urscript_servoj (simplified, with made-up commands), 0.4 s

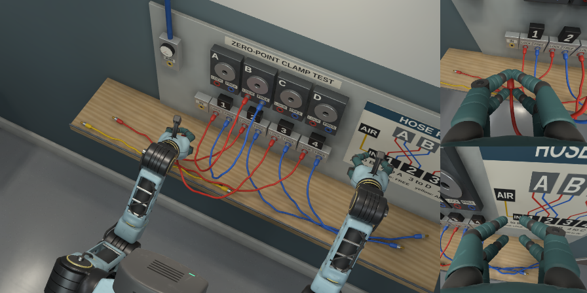R joints 53 8 2 96 14 -91 85, 674 -264 325, 84 11 -53, 13 -99 0, 17, tips 19 -17 131, 19 17 131, -19 17 131, -19 -17 131. L joints 32 4 -7 117 -5 -102 102, 585 236 221, 74 12 -66, 15 -99 -1, 0, tips 19 2 132, 19 -8 132, -19 -14 131, -19 5 131. Torso joints 710. Base. Camera -153 -215 1559, 48 22 -85, 44 -90 2
right: servoj([0.9244, 0.1394, 0.0397, 1.6672, 0.2489, -1.5875, 1.4785])
right: rq_move(216)
right: set_thumb([0.019, -0.017, 0.131])
right: set_index([0.019, 0.017, 0.131])
right: set_middle([-0.019, 0.017, 0.131])
right: set_ring([-0.019, -0.017, 0.131])
left: servoj([0.5646, 0.0640, -0.1201, 2.0469, -0.0955, -1.7742, 1.7788])
left: rq_move(255)
left: set_thumb([0.019, 0.002, 0.132])
left: set_index([0.019, -0.008, 0.132])
left: set_middle([-0.019, -0.014, 0.131])
left: set_ring([-0.019, 0.005, 0.131])
set_torso([0.710])
set_base([0.000, 0.000, 0.0000])

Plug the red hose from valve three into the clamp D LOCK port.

right: servoj([0.9233, 0.1396, 0.0405, 1.6687, 0.2499, -1.5881, 1.4780])
right: set_ring([-0.019, -0.016, 0.131])
left: servoj([0.8542, -0.0523, -0.1641, 1.9507, 0.0391, -1.9661, 1.6771])
left: set_thumb([0.019, -0.021, 0.117])
left: set_index([0.019, 0.028, 0.107])
left: set_middle([-0.019, 0.020, 0.111])
left: set_ring([-0.019, -0.027, 0.108])
